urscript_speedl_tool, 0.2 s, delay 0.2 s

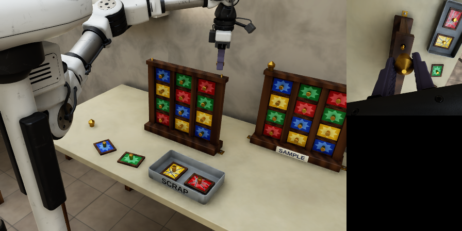R 167 341 974, -1 100 0, -15 0 -99, 26. Base. Camera 697, 1 49 87, 100 -2 0

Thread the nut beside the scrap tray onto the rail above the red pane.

speedl(in_tool([0.028, 0.000, 0.026, 0.00, 0.00, -0.11]), a=5)
rq_move(255)
set_base([0.000, 0.000, 0.00])
